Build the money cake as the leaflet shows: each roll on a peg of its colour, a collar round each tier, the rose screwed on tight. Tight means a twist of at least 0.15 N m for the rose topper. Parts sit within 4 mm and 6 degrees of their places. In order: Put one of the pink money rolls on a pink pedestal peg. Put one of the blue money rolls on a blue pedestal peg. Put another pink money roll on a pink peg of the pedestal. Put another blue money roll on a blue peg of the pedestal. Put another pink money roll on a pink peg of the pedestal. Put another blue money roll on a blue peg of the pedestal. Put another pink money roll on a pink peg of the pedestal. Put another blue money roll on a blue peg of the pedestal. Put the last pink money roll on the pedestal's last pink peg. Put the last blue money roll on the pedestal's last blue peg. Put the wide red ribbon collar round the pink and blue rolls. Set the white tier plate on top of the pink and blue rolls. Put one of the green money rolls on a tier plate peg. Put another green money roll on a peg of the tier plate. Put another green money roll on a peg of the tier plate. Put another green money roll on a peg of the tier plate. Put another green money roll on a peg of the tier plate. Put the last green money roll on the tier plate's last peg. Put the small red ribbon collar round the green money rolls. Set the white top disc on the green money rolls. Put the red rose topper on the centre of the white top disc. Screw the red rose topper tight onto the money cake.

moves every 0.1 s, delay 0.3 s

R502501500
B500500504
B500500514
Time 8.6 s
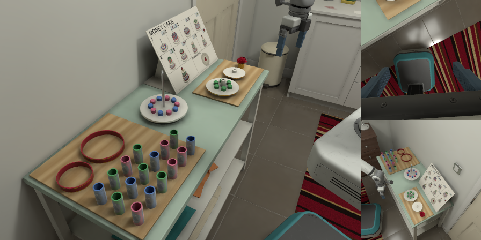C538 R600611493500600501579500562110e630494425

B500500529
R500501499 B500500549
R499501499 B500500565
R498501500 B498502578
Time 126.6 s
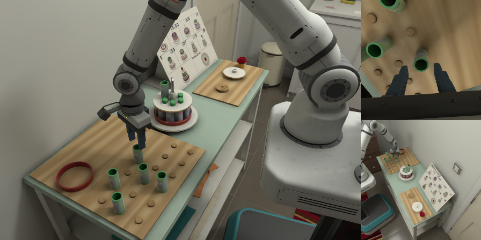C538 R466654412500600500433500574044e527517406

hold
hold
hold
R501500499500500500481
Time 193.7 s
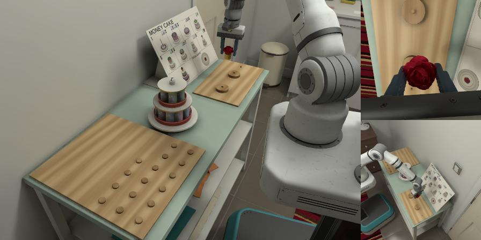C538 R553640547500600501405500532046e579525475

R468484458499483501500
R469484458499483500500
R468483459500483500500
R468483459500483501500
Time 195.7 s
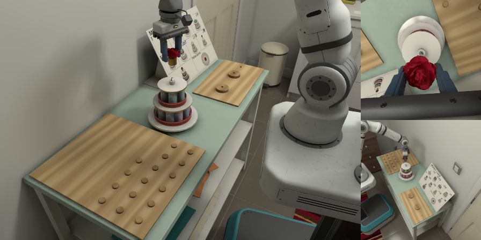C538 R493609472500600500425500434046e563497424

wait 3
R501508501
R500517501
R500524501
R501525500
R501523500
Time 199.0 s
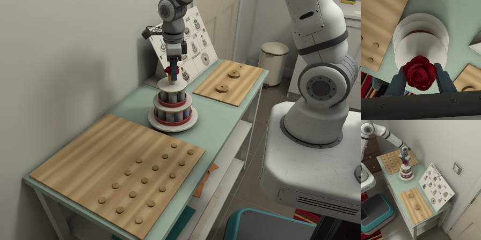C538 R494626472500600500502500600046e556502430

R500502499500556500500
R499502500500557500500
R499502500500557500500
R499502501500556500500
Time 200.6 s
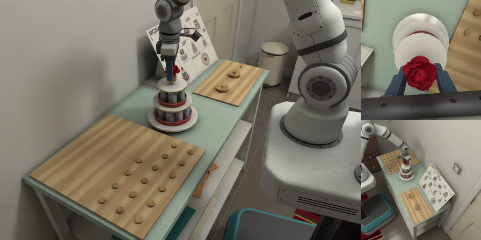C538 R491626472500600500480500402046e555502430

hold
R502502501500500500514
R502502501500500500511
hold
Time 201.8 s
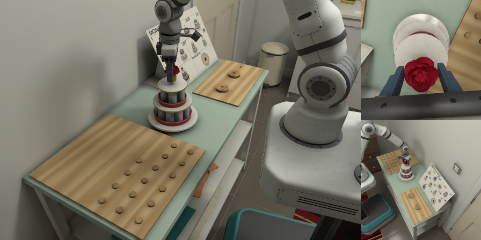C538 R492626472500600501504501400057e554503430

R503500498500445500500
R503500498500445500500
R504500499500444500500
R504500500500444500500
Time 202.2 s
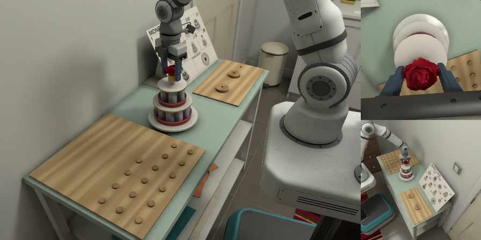C538 R492626471500600500577500436057e555502430

R504500500499445500500
R503500500499445500500
R503500501500445501500
R503500502500444501500
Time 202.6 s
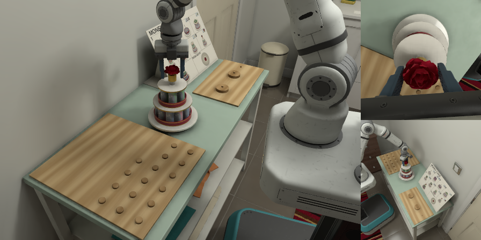C538 R493626471500600501599500514057e555502429

R503500502500444500500
R503500502500445500500
R502500501500445500500
R502500502500444500500
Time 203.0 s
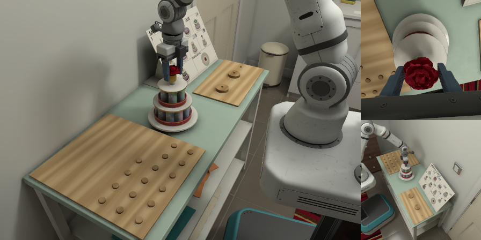C538 R494626471499600500556500583057e556502430

R501501502500444500500
R501501502500445500500
R500500501500445500500
R500500501500444501500
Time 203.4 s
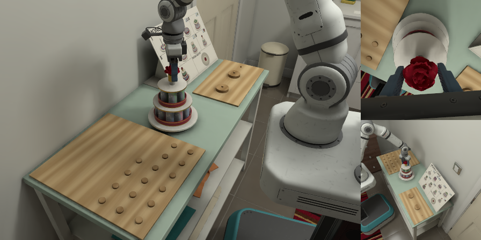C538 R494626472500600500477500597057e556502430

R500500501500444501500
R500500501500445500500
R499500500500445500500
R499500500500444500500
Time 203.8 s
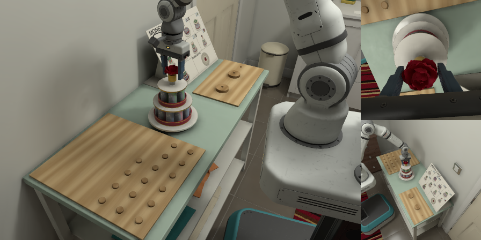C538 R493626473500600500412499548057e555502430

R499500499500444500500
R500500499500449501500
R501501499499468501500
hold
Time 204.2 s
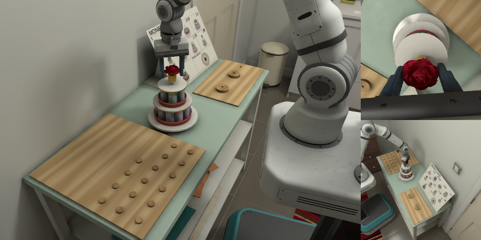C538 R492626473500600500405500467057e555503431

R501500500500498500500
hold
R501500500500500500486
hold
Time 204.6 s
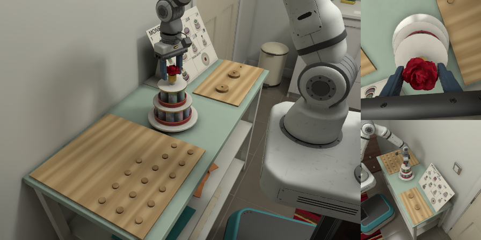C538 R492626473500600500425499434057e555503431

hold
hold
hold
hold
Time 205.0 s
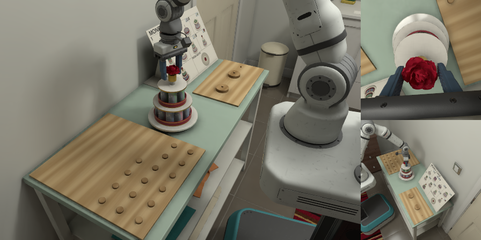C538 R492626473500600500425500434052e555503431

R502500500500504500500
R503500500500524500500
R504500501500544500500
R504500500500553500500
R504500500500555500500
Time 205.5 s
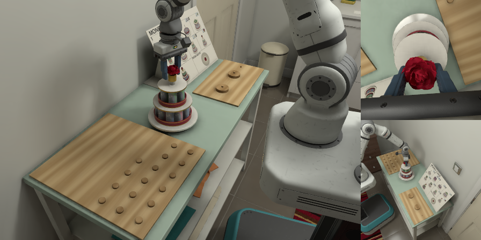C538 R492626473500600500424500435046e555503431

R504500499500556500500
R504500499500556499500
R503500499500555499500
R503500498500555499500
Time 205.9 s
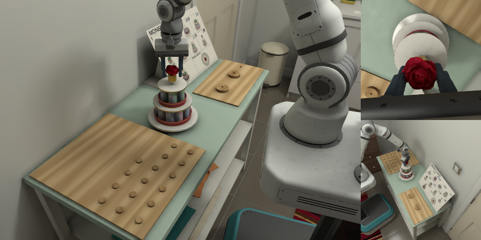C538 R493626473499600500400499503046e555502431

R502500498500555500500
R502500498500556500500
R501500498500556500500
R500500498500555500500
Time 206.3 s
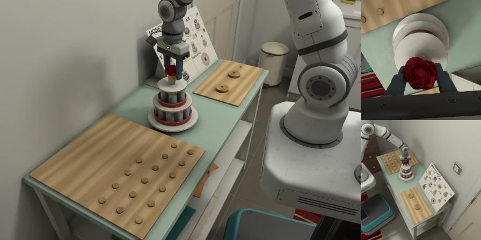C538 R494626472500600500435500576046e556502430

R500499499500555500500
R500499499500556500500
R499499499500556500500
R499499500500556500500
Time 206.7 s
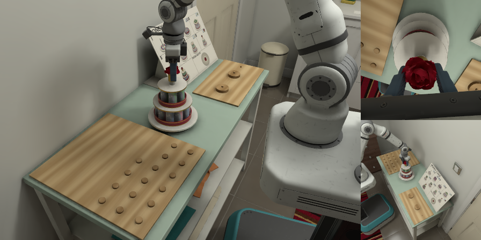C538 R494626471500600500513500599046e556502430

R499499501500555500500
R499499501500555500500
R499499502501556500500
R499499502501556500500
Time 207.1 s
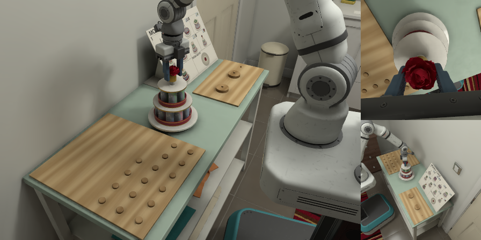C538 R494626470500600500582500557046e556502430

R500499502500555500500
R500499502500555500500
R500499503500556500500
R501499503501556500500
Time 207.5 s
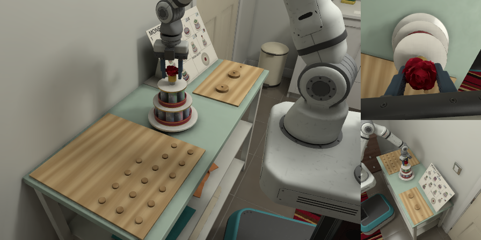C538 R492627470500600500597500477046e555502430

R501499503501556500500
R501499503500555500500
R502499503500555500500
R502499503500552500500
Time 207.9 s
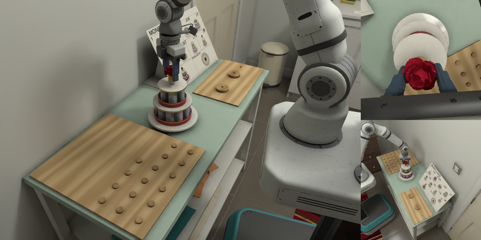C538 R492627471500600500549500413046e555502430

R502499502500533500500
hold
hold
R502499501500500500500
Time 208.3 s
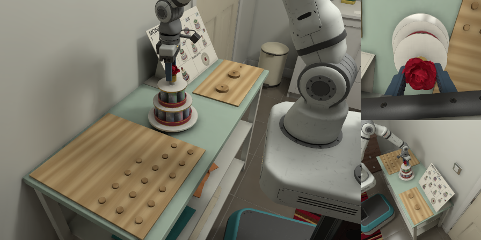C538 R492627472500600500470500405046e555503430

hold
R502499501500500500514
R502499501500500500511
hold
R502500499500499500500
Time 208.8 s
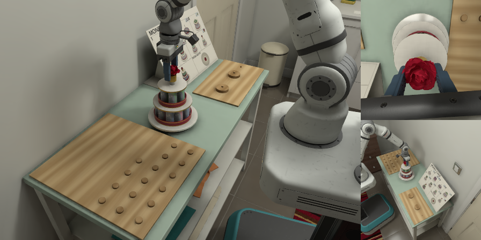C538 R492627472500600500460500408046e555503430

R501500499500495500500
R501500499500477500500
R501500498500456500500
R502501497500446500500
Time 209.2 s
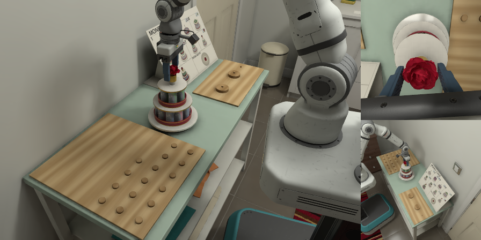C538 R492626472500600500461500408057e555503430

R502500498500445500500
R502500498499445501500
R502500498499444501500
R503500499500444500500
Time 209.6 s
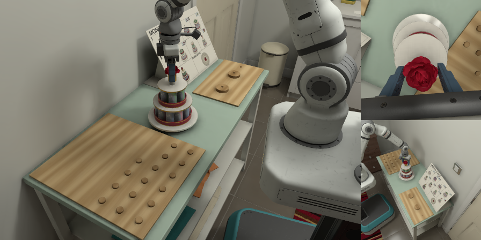C538 R492626471500600500524500403057e555503430

R504500499500445500500
R504500499500445500500
R504500499500444500500
R504500500500444500500
